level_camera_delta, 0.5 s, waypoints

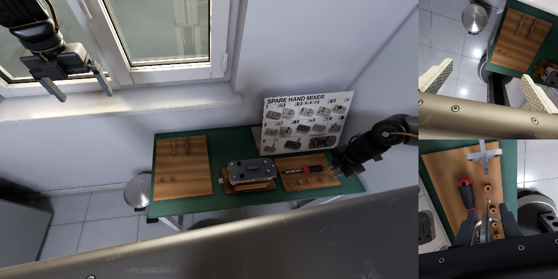R 513 680 291, 0 100 1, 20 1 -98, 36. L -334 321 358, 0 100 0, 98 0 18, 110. Base. Camera 802, 0 84 55, 100 0 0

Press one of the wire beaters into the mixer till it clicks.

R417421494499431499489 L500500500 B500500500
